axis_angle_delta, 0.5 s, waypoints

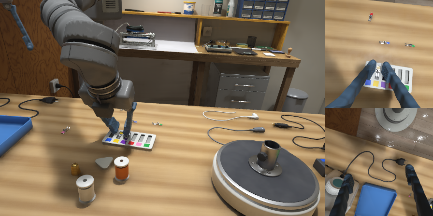R 473 136 176, 0 0 -100, -79 62 0, 124. L 452 541 27, -47 -16 -87, -33 94 0, 15. Camera 824 841 319, -80 -40 -44, -47 88 5

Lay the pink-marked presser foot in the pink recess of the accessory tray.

left position: 4.1 -10.3 1.4; rotation: 0.00 1.00 0.01 0.5; gripper: 1.8
